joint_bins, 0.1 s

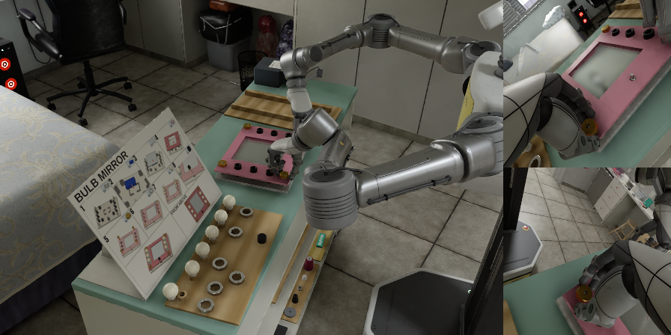R joints 75 51 -69 100 119 -69 -62, 581 -96 878, 1 0 -100, -49 87 -1, 29, tips 15 28 134, 26 73 136, 6 73 135, -11 44 71. L joints 71 63 -82 134 40 -68 82, 570 135 880, -1 0 -100, -96 28 1, 28, tips 15 -28 134, 25 -73 136, 7 -72 135, -11 -43 71. Torso joints 636. Base. Camera 242 1255 1740, 29 -76 -59, -93 -36 -1

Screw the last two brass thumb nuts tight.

132 118 129 117 131 103 98 70 128 128 128 128 128 128 128 128 128 128 128 128 135 118 126 127 137 99 165 67 128 128 128 128 128 128 128 128 128 128 128 128 126 128 128 128
